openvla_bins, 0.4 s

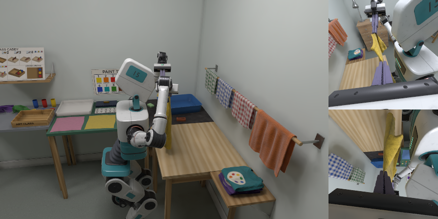R 35 -95 1436, 12 19 97, -99 -9 14, 2. L -10 -192 1657, 3 89 -46, -100 1 -6, 2. Base. Camera 1024, 2 -90 -44

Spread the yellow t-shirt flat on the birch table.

134 152 141 122 125 128 11 135 152 141 134 92 112 0 128 128 128
